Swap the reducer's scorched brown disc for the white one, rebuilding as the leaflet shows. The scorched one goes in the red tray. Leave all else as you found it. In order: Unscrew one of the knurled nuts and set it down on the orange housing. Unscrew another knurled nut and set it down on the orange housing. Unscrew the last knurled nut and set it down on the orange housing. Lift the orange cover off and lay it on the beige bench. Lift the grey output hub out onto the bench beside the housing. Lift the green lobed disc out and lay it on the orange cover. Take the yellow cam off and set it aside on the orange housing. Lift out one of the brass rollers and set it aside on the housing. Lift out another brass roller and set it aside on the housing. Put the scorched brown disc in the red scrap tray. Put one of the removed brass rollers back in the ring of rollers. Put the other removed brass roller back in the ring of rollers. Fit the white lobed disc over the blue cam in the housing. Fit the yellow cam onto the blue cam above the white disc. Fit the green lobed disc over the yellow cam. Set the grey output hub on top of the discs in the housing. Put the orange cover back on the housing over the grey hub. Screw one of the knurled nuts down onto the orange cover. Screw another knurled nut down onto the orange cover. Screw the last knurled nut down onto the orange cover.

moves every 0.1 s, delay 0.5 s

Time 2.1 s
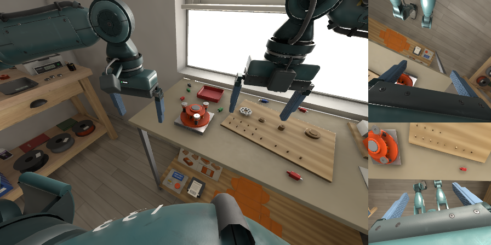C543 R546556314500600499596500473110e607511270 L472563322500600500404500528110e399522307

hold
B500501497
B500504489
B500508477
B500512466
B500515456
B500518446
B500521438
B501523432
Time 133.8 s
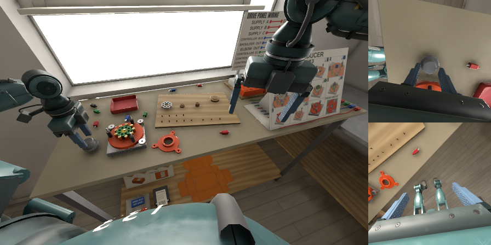C543 R546557314500600499596500473110e607511270 L415592328501600501481500598046e371540265

L531498513496497517500e531491553
L527499511496498514500e530480542
L526502510496498514500e533474538
L526505511496497516500e540473538
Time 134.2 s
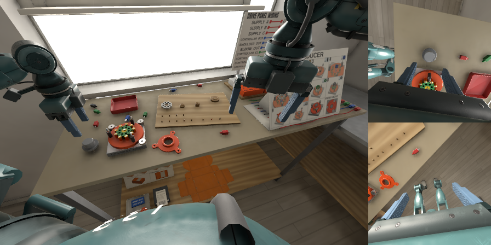C543 R546557314500600499596500473110e607511270 L421578330491600498479500598064e377540281

L523511510496498514500e537478531
L515519506e525487518
L507523502e511495507
L502521500e505497503
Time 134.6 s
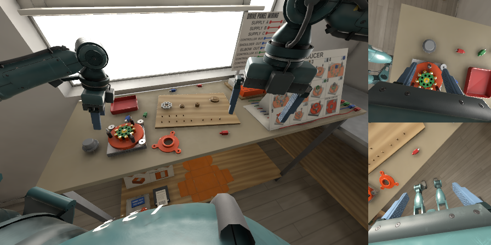C543 R546557314500600499596500473110e607511270 L434577335467594491475500597064e391533301

L501517500e502497501
L500513500500500500500
L500509500
hold
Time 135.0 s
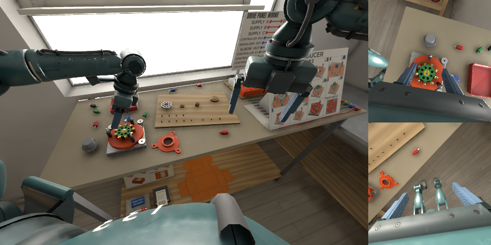C543 R546557314500600499596500473110e607511270 L442583338452587486473500596064e402526310

L500501500
hold
hold
hold
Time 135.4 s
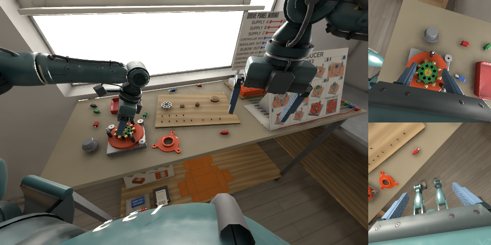C543 R546557314500600499596500473110e607511270 L442590339452587487472500596064e403526311

L500501500
L500503500
L500504500
L500505500
L500505500
L500504500
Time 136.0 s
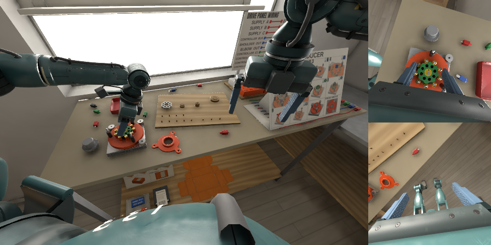C543 R546557314500600499596500473110e607511270 L442591339453587487473500596064e403527311

L500504500
L500504500
L500503500
L500500500
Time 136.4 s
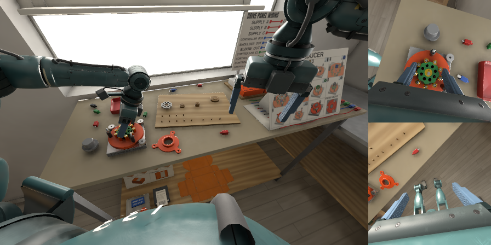C543 R546557314500600499596500473110e607511270 L442593339452587486472500596064e404527312

hold
hold
hold
hold
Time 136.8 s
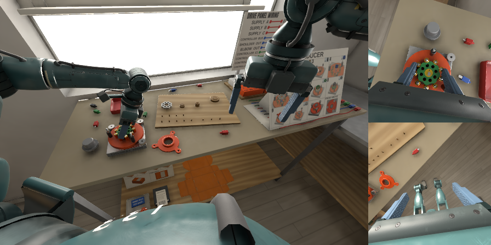C543 R546557314500600499596500473110e607511270 L442594339452587487473500596064e404528312

hold
hold
L500500500500500500487
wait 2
L500500500
hold
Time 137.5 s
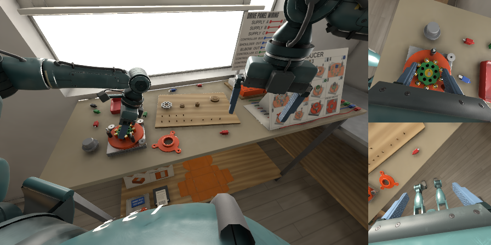C543 R546557314500600499596500473110e607511270 L442594339453587487473500596064e404528312

L500500500500500500491
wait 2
L500499500
L500498500
L500496500
L500495500
L500493500
L500491500
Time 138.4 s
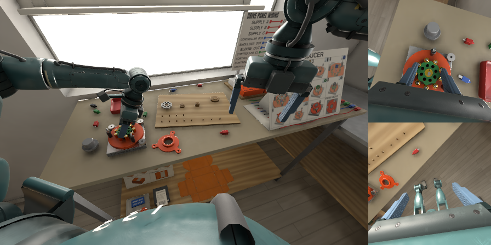C543 R546557314500600499596500473110e607511270 L442594339453587487473500596057e404528312

L500482500
L502473500e500484496
L509464499e507475498
L519461497e515471501
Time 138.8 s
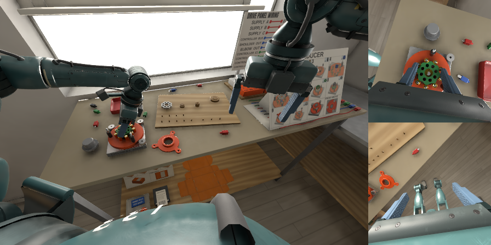C543 R546557314500600499596500473110e607511270 L442592339453587487473500596057e403527311

L533473496e527473507
L544487495e536481513
L550496494e540489516
L551499493e543489514
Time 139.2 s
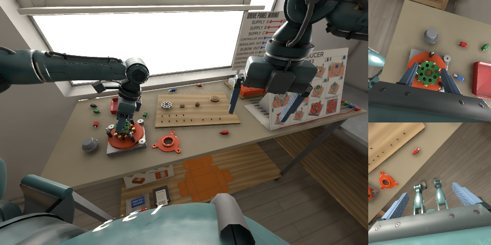C543 R546557314500600499596500473110e607511270 L443583339453587487473500596057e404521310

L550502493e546487510
L548506494e544493509
L537515495e534503509
L525525497e524510508
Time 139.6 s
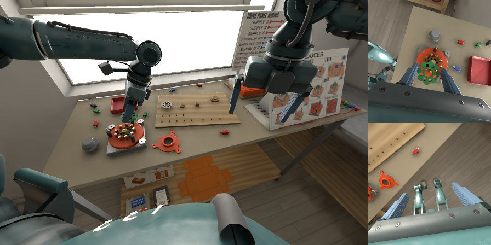C543 R546556314500600499596500473110e607511270 L459573336452587487473500596057e419512315

L513532498
L505535500
L500536500
L500535500
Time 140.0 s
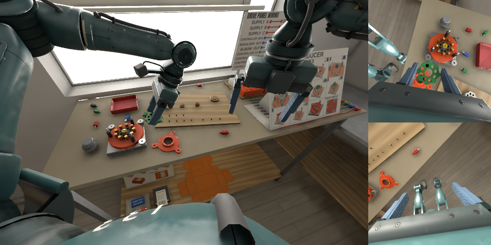C543 R546557314500600499596500473110e607511270 L480575333452587487473500596057e437510319

L500526500
L500517500
L500510500
L500506500
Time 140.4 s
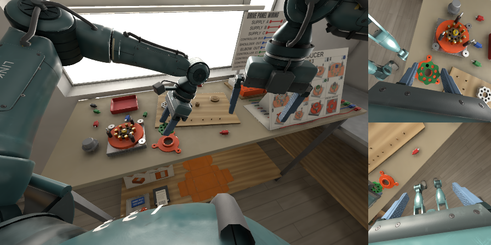C543 R546557314500600499596500473110e607511270 L485589332452587486472500596057e442517323

hold
hold
hold
L500500500500500500510
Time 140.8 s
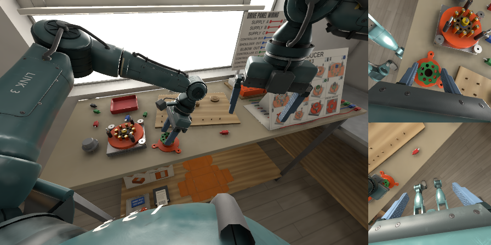C543 R546557314500600499596500473110e607511270 L485599332452587486472500596057e444522324

L500500500500500500507
hold
hold
L499494500
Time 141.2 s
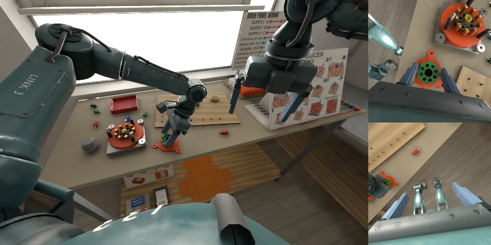C543 R546557314500600499596500473110e607511270 L485600332453587486473500596057e444522324

L499484500
L500473500
L501464500
L496459501500500499463
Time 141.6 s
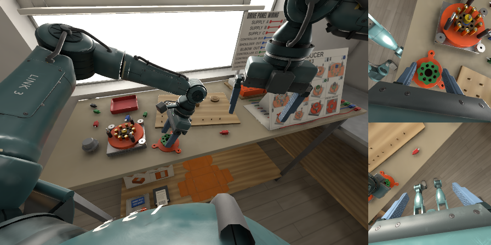C543 R546557314500600499596500473110e607511270 L485600332453587487473500596064e444522324

L488457502501500497500
L476466503502499493500
L464482505504500487500e443491481
L456495507505500484500
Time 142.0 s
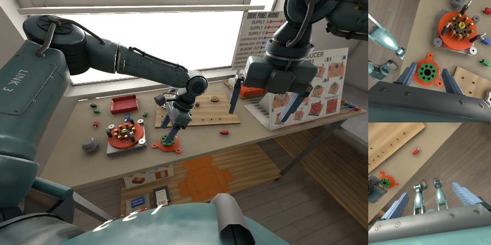C543 R546557314500600499596500473110e607511270 L485589332453587487473500596064e441517323

L454500507505500483500
L454502507505500483500
L455503507505500483500
L460508506504500485500
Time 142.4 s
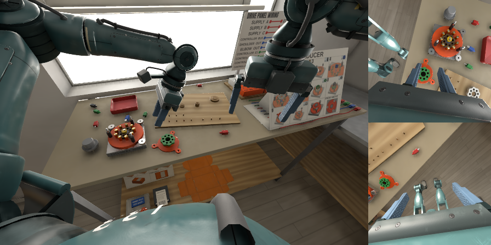C543 R546557314500600499596500473110e607511270 L475575334463592490472500596032e424511317

L469515505503500488500
L480521503502500493500
L489525502
L496524501
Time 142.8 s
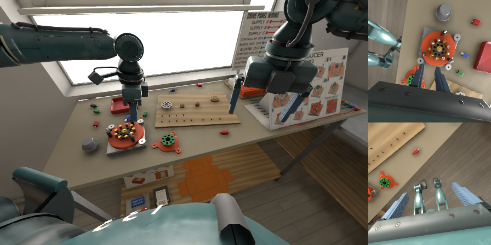C543 R546557314500600499596500473110e607511270 L455576337489599497473499596027e395520302

L499519500500500500500
L500514500e500500500
L500511500
L500506500
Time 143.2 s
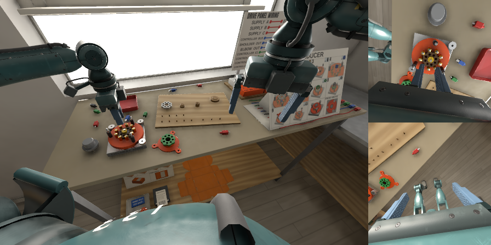C543 R546557314500600499596500473110e607511270 L445584339501600500473500596027e385529293

L500503500
L500501500
hold
hold
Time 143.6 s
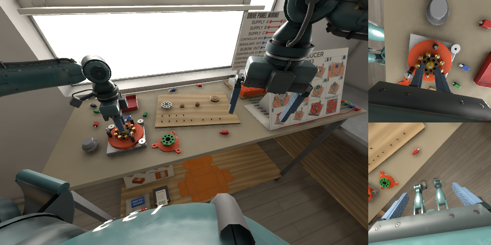C543 R546556314500600499596500473110e607511270 L445591339501600500473500596027e385530293

hold
L500502500
L500505500
L500510500
L500512500
L500508500
